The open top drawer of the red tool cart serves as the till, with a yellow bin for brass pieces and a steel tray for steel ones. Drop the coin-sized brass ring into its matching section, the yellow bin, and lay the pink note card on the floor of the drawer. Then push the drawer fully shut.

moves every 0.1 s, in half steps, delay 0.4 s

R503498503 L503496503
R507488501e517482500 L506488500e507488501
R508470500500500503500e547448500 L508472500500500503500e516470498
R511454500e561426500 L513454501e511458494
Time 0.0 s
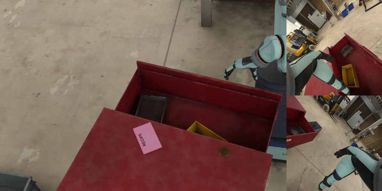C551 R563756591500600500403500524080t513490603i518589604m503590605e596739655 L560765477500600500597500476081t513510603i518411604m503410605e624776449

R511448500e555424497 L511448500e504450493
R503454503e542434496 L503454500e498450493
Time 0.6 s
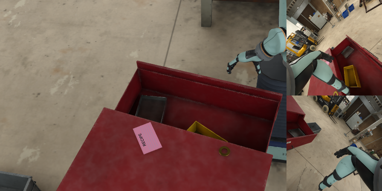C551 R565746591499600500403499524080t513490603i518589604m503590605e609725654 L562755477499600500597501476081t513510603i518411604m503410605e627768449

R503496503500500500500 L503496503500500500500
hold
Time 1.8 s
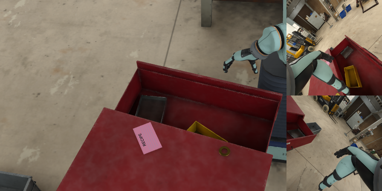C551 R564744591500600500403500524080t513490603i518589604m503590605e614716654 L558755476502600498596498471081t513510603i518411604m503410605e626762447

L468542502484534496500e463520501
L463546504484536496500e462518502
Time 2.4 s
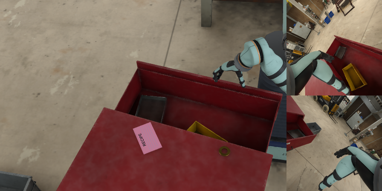C551 R563744591500600500403500524080t513490603i518589604m503590605e614716654 L548768475504599485582488444081t513510603i518411604m503410605e617768447

L459540508472550498500e456500514
L460534504469550498500e461492515
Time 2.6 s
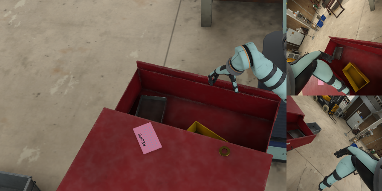C551 R563743591500600500403500524080t513490603i518589604m503590605e614716654 L544774475503597477572482433081t513510603i518411604m503410605e613770447

L462528499467550496500e465486516
L466522492467548496500e466482518
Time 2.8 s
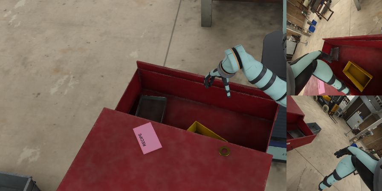C551 R563743591500600500403500524080t513490603i518589604m503590605e614716654 L538779475499595468559474423081t513510603i518411604m503410605e608771448

L470516485466548495500e476478516
L474510475466546495500e482474516
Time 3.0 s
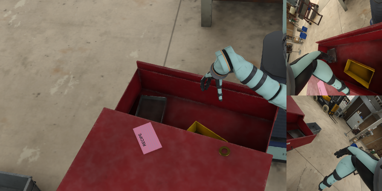C551 R563743591500600500403500524080t513490603i518589604m503590605e614716654 L533784476493591458542464417081t513510603i518411604m503410605e603771450

L479504466467542494500e488474513
L485498455467540491500e495472511
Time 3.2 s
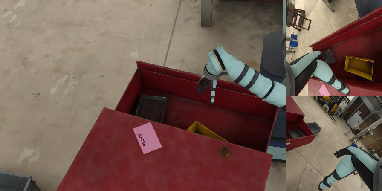C551 R563743591500600500403500524080t513490603i518589604m503590605e614716654 L527788474484583447521451416081t513510603i518411604m503410605e597768452

L492494448469538489500e502470507
L502492441471532489500e507474507
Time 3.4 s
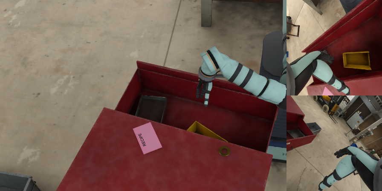C551 R563743591500600500403500524080t513490603i518589604m503590605e614716654 L524789472478578442509442419081t513510603i518411604m503410605e596767453

L509490436473530488500e514478503
L516492432477526486500e514484500
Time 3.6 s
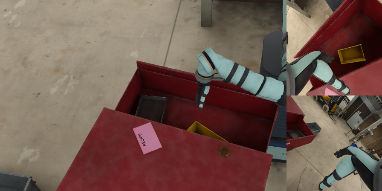C551 R563743591500600500403500524080t513490603i518589604m503590605e614716654 L521789468470571437495432426081t513510603i518411604m503410605e594765455

L521494432481524485500e516490498
L524496434483522483500e517494497
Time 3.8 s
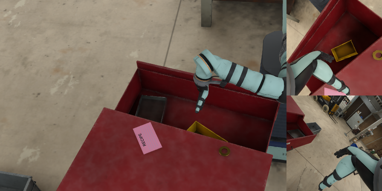C551 R563743591500600500403500524080t513490603i518589604m503590605e614716654 L520788460463564433479424439081t513510603i518411604m503410605e595759456

L527498437484518485500e515498495
L530500440488514486500e517502494
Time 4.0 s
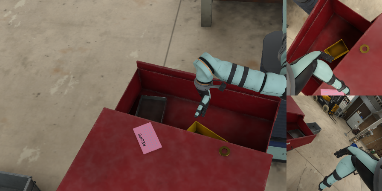C551 R563743591500600500403500524080t513490603i518589604m503590605e614716654 L520787454460561432471421446081t513510603i518411604m503410605e597758456

L531502447493512485500e517504494
L532506453494512486500e513504493
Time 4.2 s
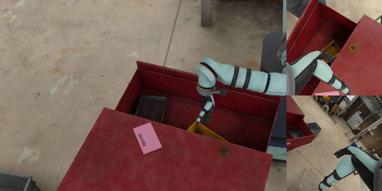C551 R563744591500600500403500524080t513490603i518589604m503590605e614716654 L522787446457559431462419455081t513510603i518411604m503410605e599756456

L529506458495510487500e511506494
L526506467498508490500e507506496
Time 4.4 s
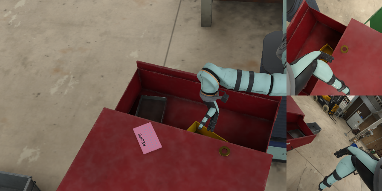C551 R563743591500600500403500524080t513490603i518589604m503590605e614716654 L525787439456558431455420462081t513510603i518411604m503410605e602755456

L521506476498506493500e504506496
L515504481498504493500e503504497
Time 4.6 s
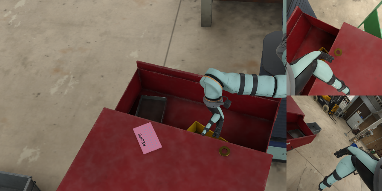C551 R563743591500600500403500524080t513490603i518589604m503590605e614716654 L529788431456559433447422467081t513510603i518411604m503410605e605755455

L511502488498504496500e499504499
L507498496
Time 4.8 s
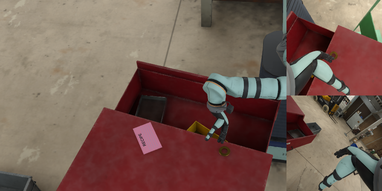C551 R563744591500600500403500524080t513490603i518589604m503590605e614716654 L532790427456560434443424469081t513510603i518411604m503410605e607755454

L504496501500500500500
hold
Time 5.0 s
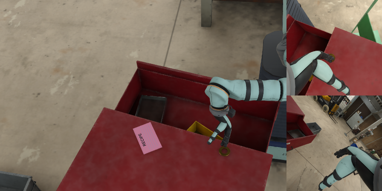C551 R563743591500600500403500524080t513490603i518589604m503590605e614716654 L533790426456561434441425470081t513510603i518411604m503410605e607756454

hold
hold
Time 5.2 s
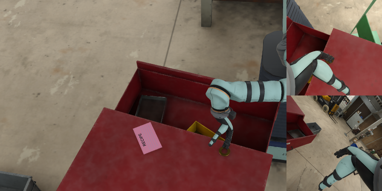C551 R563744591500600500403500524080t513490603i518589604m503590605e614716654 L534791424456561435439426471081t513510603i518411604m503410605e608756454

hold
L504494501
L506492503
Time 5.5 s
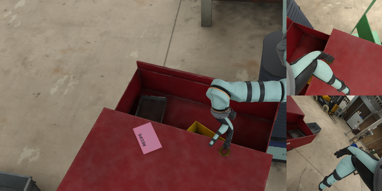C551 R563743591500600500403500524080t513490603i518589604m503590605e614716654 L534791424456562435439426471081t513510603i518411604m503410605e608756454

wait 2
L503498503
L503510503
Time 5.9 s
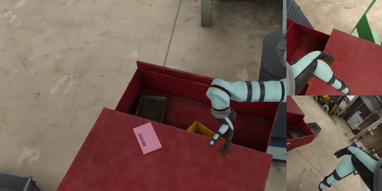C551 R563743591500600500403500524080t513490603i518589604m503590605e614716654 L534791424456562435439426471081t513510603i518411604m503410605e608756454

L504524504
L506536506
L506544506
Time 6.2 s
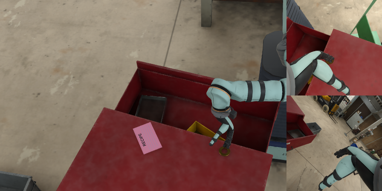C551 R563743591500600500403500524080t513490603i518589604m503590605e614716654 L534790425456562435439426471081t513510603i518411604m503410605e609756454

L504538504
L504528504
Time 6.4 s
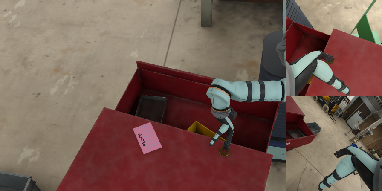C551 R563743591500600500403500524080t513490603i518589604m503590605e614716654 L534792425456562435439426471081t513510603i518411604m503410605e609756454

L503514503
hold
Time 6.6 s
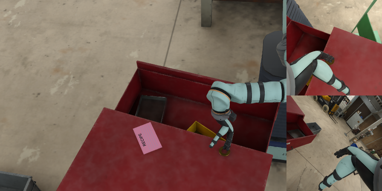C551 R563743591500600500403500524080t513490603i518589604m503590605e614716654 L534798425456561434440426471081t513510603i518411604m503410605e610755454

hold
Li499496498m499496499
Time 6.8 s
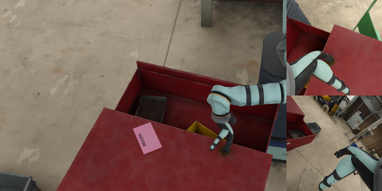C551 R563743591500600500403500524080t513490603i518589604m503590605e614716654 L534802426456561434440426471081t513510603i518411604m503411605e610755454

Li499495498m499495499
L501498499m499494499
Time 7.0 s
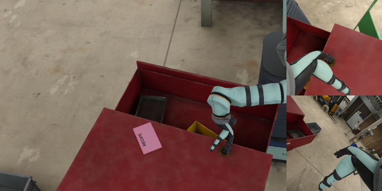C551 R564743592500600500403500524080t513490603i518589604m503590605e614716654 L535802426456561434439426471081t513510603i518414605m504413606e610755454

L500492500i499494498
L499492510499496501500m500494499
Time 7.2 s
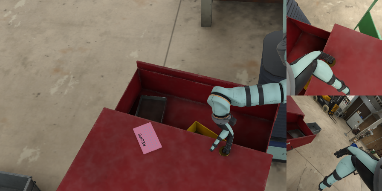C551 R564743592500600500403500524080t513490603i518589604m503590605e614716654 L535802426456562435439426471081t513510603i518414605m504414606e609756454

L499494524499490501500i500496498m500495499
L498496537499484501500
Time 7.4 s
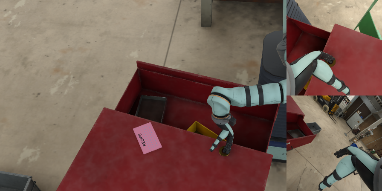C551 R564743592500600500403500524080t513490603i518589604m503590605e614716654 L535802426457562435439426471081t513510603i518414605m504413606e609756454

L498496542500480500500
L497498538500482500500i500501501m499497499
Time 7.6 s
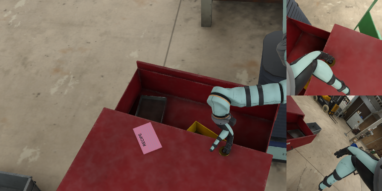C551 R563744591500600500403500524080t513490603i518589604m503590605e614716654 L535802426456562435439426471081t513511603i518412604m503411605e609756454

L498498528500486500500
L499496516i500503502
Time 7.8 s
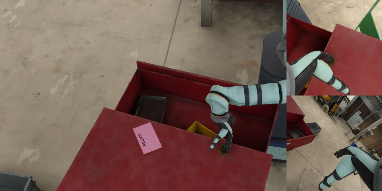C551 R563743591500600500403500524080t513490603i518589604m503590605e614716654 L534802428459562433440426469081t513511603i518409604m504410605e609756454

hold
L501490499m499498500
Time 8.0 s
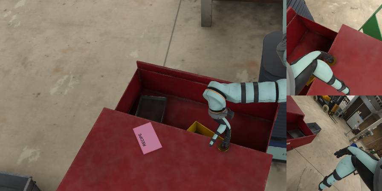C551 R563743591500600500403500524080t513490603i518589604m503590605e614716654 L534802433465562429443426464081t513511603i518408602m504409605e605757454

L500482497
R503498503 L500478497m500501500
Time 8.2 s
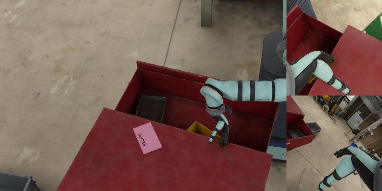C551 R563743591500600500403500524080t513490603i518589604m503590605e614716654 L534802435468562428444426462081t513511603i518409603m504409605e605757454

L500480497m500503501
L501486499
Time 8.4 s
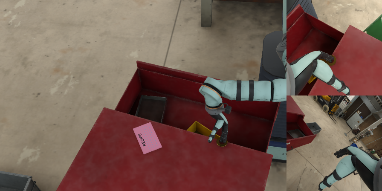C551 R563743591500600500403500524080t513490603i518589604m503590605e614716654 L534802436468562428445426461081t513511603i518410604m504409605e604757454

L503494500
hold
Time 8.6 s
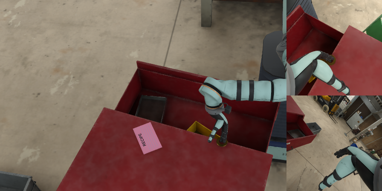C551 R563743591500600500403500524080t513490603i518589604m503590605e614716654 L533800435468562428445426461081t513511603i518411604m503407605e604757454

hold
L507496507497498506500t500497501i500506501m500503500
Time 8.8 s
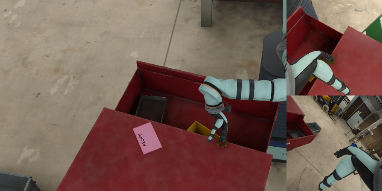C551 R563744591500600500403500524080t513490603i518589604m503590605e614716654 L533798435468562428445426461081t513511603i518411604m503408605e604757454

L512494514493496513500t500492501i500511501m500509500
L519494521490494519500t500489501i500514501m500512500
